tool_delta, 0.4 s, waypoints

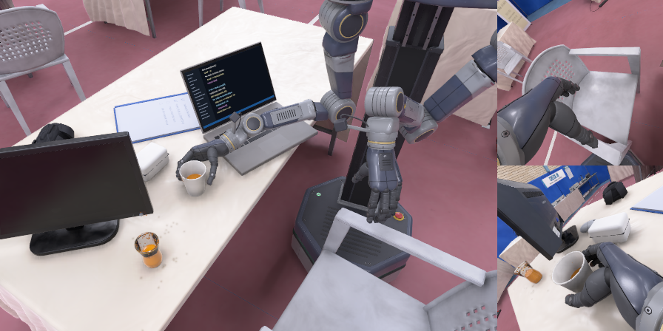R -155 738 678, -25 36 -90, -96 1 27, 76, tips 15 1 124, 21 93 125, 4 93 126, -12 93 122, -28 94 107. L 282 666 543, -10 99 7, -15 -9 99, 96, tips 15 12 123, 21 -106 124, 4 -106 125, -13 -107 122, -28 -104 102. Camera 789, 0 71 70, 100 0 0

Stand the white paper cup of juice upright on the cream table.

R518499465500500500520t500488499i500512499m500512500r500511500l500509496
